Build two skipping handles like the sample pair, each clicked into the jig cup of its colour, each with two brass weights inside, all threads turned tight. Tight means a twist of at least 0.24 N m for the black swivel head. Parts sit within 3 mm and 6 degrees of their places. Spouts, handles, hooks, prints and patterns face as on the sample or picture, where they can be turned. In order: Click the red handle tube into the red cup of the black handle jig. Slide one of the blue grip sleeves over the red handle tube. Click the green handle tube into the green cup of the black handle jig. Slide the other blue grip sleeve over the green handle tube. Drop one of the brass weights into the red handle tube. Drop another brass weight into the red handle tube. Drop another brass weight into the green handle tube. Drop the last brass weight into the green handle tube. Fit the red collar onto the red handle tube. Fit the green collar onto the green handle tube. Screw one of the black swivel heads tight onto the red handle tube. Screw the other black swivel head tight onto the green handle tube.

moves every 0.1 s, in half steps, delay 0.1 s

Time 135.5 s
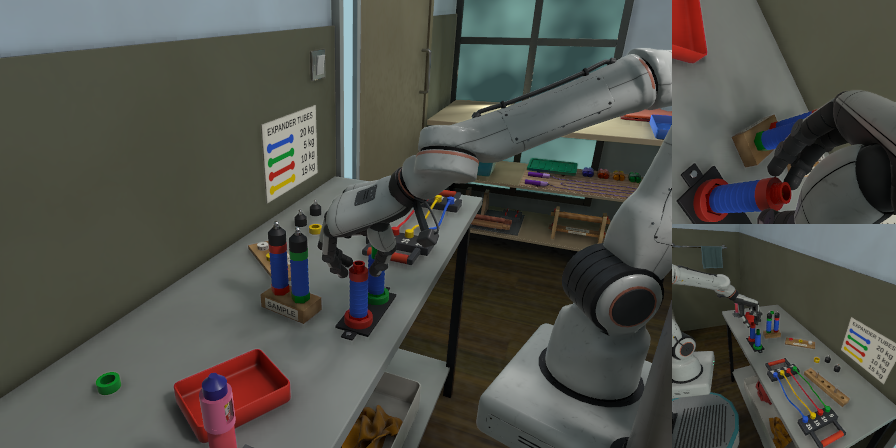C524 R510610450507591540403497522039t521535677i534597678m508594678r485560583l469557575e639524429

R502496501r500499506l501497505
R502484501t500496500i500505500m500506500r500500503l501498504
R499466502t500493500i500507500m500508500r500500503l501499504
R496446500499500502500r500500503
R489432495500500504500r500500503l501500502
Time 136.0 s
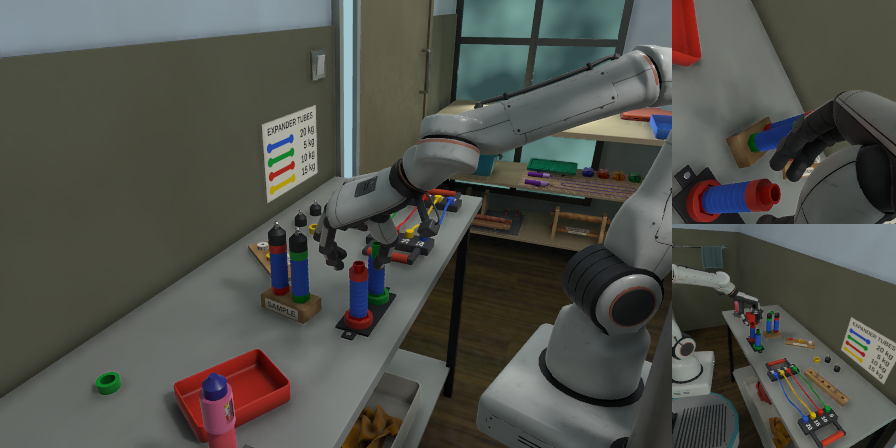C524 R509604450506592540402497522053t521529677i534604678m509604678r486559591l470555582e640524429

R469428486499502513500r500499502l500501502
R447432476496500518500
R428450470495500522500r500499501
R416472467493500525500r500499501
R411494464490498526500
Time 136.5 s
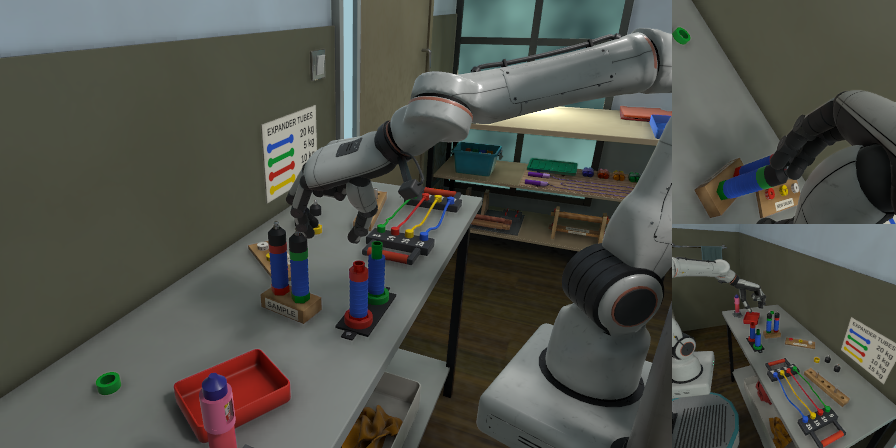C524 R490588442488593536405479523055t521528677i534604678m509605678r486557593l469556584e634522430

R413506463488496527500
R417514465488496527500
R421518467488496527500
R424524468487496525500
R426526469487494520500
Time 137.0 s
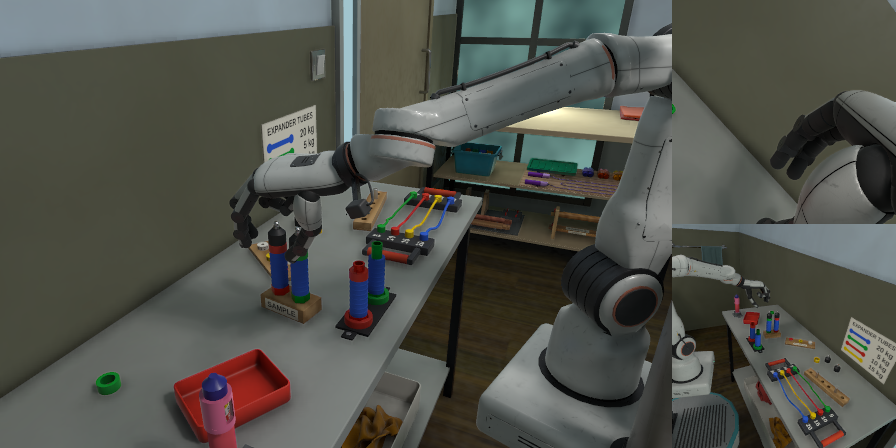C524 R468592433469591526410463524055t521528677i534604678m509605678r486557593l469556584e619520428

R420530468487494514500
R417534469488494508500
R419534470487494499500
R424530474486496492500
R426530475488498488500
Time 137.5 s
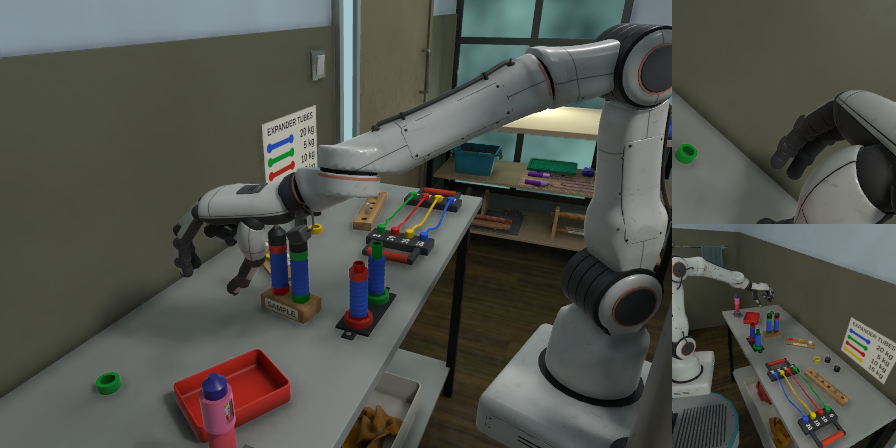C524 R446601424467593514410465525055t521528677i534604678m509605678r486557593l469556584e596521425

R426532475490498484500
R422536474490496482500
R417542474489496480500
R417546474490498478500
R420548473491500481500
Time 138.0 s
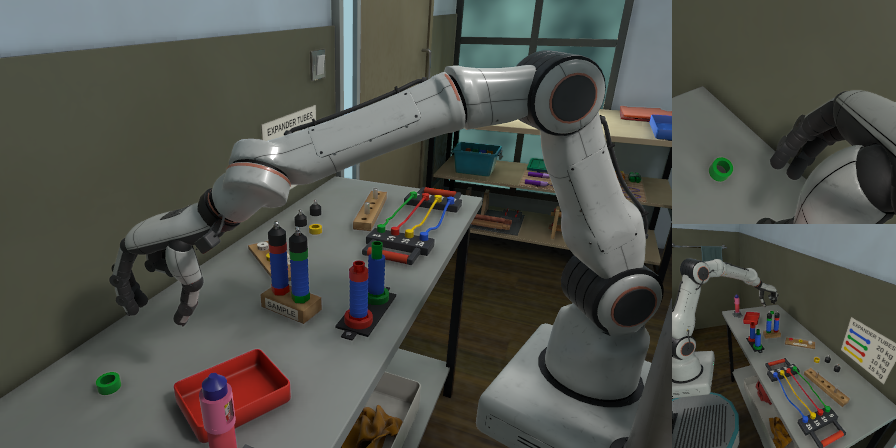C524 R425612415486599504404486525055t521528677i534604678m509605678r486557593l469556584e568532422

R426550474493500481500
R438548477496500485500
R454544481497500492500
R467540485499500497500
R484528493500500500500
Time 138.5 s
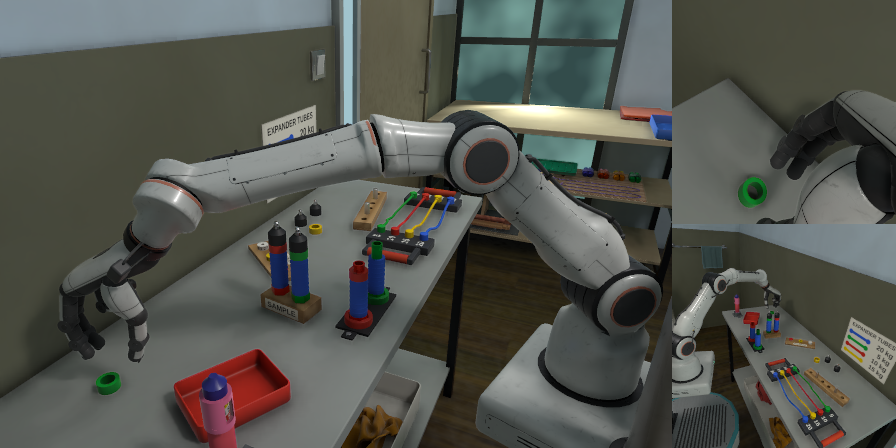C524 R410625409500600500403500525055t521528677i534604678m509605678r486557593l469556584e546550419

R493520497
R499510502499500502500
R502504501
hold
hold
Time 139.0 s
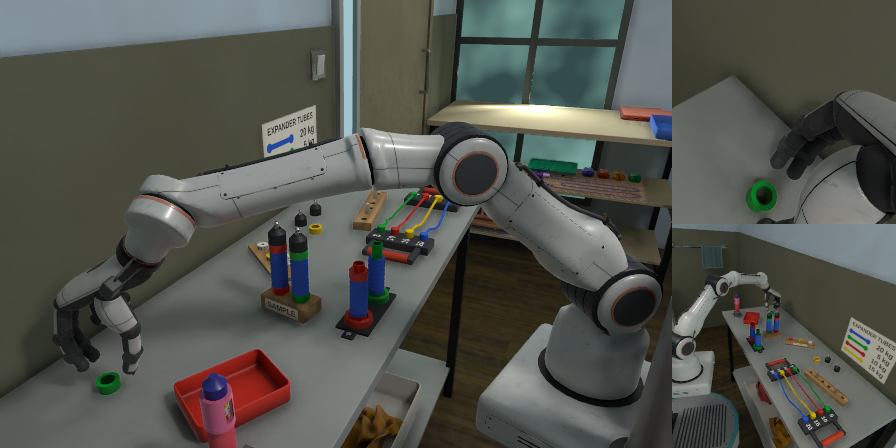C524 R409629409500600500403500525055t521528677i534604678m509605678r486557593l469556584e545552418

hold
hold
hold
R504496500
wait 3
R497504501t500506500i500493500m500495500
R495512502
R496522500t500505500i500493500m500495500
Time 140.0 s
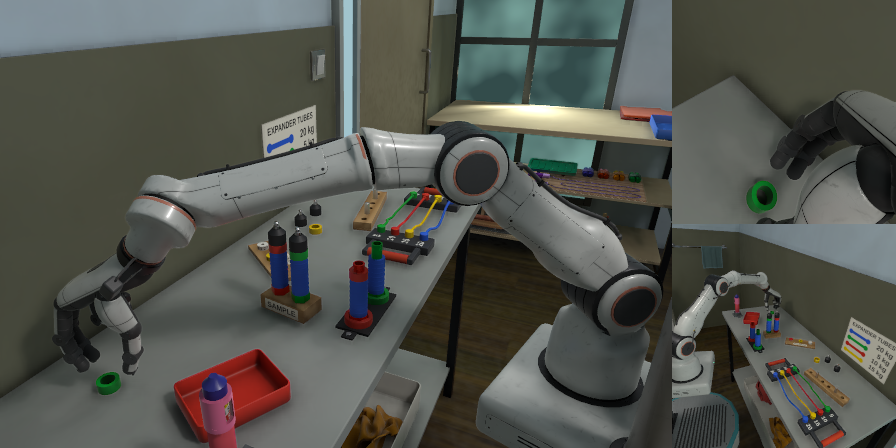C524 R408630409500600500403500525046t521532677i534599678m509601678r486557593l469556584e544553418

R497524501t500505500i500493500m500495500
R500524500t500504500i500493500m500495500
R502520501t500505500i500493500m500495500
R503514499t500505500i500493500m500495500
R503506499t500505500i500493500m500495500
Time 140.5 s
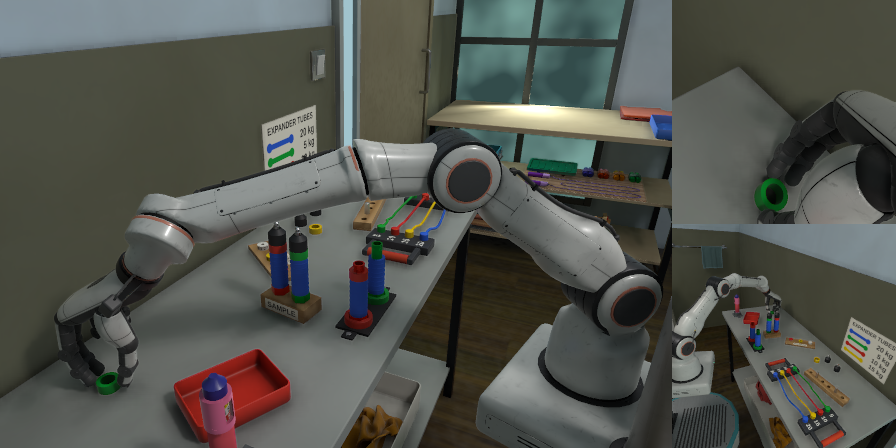C524 R407636409500600500403500525032t521538677i534589679m508594678r486557593l469556584e542555418

Rt500500499i499498500m500495500
Ri499499499m500495500
Rm500498500
Rt501507499i500495499m500500499
R502496501t501511499i500493499m500499499r500500496l501501496
